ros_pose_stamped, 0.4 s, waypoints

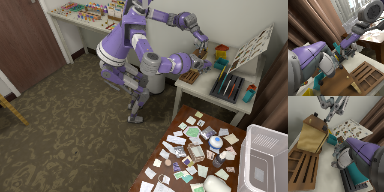R 526 -298 843, 22 14 -97, 83 50 26, 18, tips 15 30 124, 24 63 125, 6 63 126, -10 40 66. L 514 -189 936, 8 -26 -96, -60 76 -25, 0, tips 21 -44 80, 17 -47 124, 6 -44 74, -10 -41 66. Base. Camera 108 -1185 1590, 0 68 -74, 100 -4 -3
right_pose: {position: {x: 0.5263, y: -0.2981, z: 0.8428}, orientation: {x: 0.486, y: 0.864, z: 0.115, w: 0.061}}
right_gripper: {position: 0.0179}
right_thumb: {thumb_x: 0.0155, thumb_y: 0.0305, thumb_z: 0.1244}
right_index: {index_x: 0.0241, index_y: 0.0634, index_z: 0.1251}
right_middle: {middle_x: 0.0063, middle_y: 0.0633, middle_z: 0.1255}
right_ring: {ring_x: -0.0100, ring_y: 0.0403, ring_z: 0.0656}
left_pose: {position: {x: 0.5139, y: -0.1892, z: 0.9357}, orientation: {x: 0.320, y: -0.938, z: 0.135, w: 0.004}}
left_gripper: {position: 0.0000}
left_thumb: {thumb_x: 0.0209, thumb_y: -0.0441, thumb_z: 0.0802}
left_index: {index_x: 0.0174, index_y: -0.0467, index_z: 0.1242}
left_middle: {middle_x: 0.0063, middle_y: -0.0435, middle_z: 0.0741}
left_ring: {ring_x: -0.0104, ring_y: -0.0405, ring_z: 0.0664}
base: {forward: 0.0000, left: 0.0000, turn_left: 0.000}

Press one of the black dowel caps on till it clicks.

right_pose: {position: {x: 0.5263, y: -0.2981, z: 0.8426}, orientation: {x: 0.486, y: 0.864, z: 0.115, w: 0.061}}
right_gripper: {position: 0.0182}
right_thumb: {thumb_x: 0.0154, thumb_y: 0.0296, thumb_z: 0.1237}
right_middle: {middle_x: 0.0063, middle_y: 0.0638, middle_z: 0.1249}
right_ring: {ring_x: -0.0099, ring_y: 0.0402, ring_z: 0.0657}
left_pose: {position: {x: 0.5137, y: -0.1890, z: 0.9227}, orientation: {x: 0.320, y: -0.938, z: 0.135, w: 0.000}}
left_thumb: {thumb_x: 0.0209, thumb_y: -0.0442, thumb_z: 0.0802}
left_index: {index_x: 0.0171, index_y: -0.0475, index_z: 0.1247}
left_middle: {middle_x: 0.0063, middle_y: -0.0440, middle_z: 0.0743}
left_ring: {ring_x: -0.0104, ring_y: -0.0405, ring_z: 0.0663}
base: {forward: 0.0002, left: 0.0000, turn_left: 0.000}
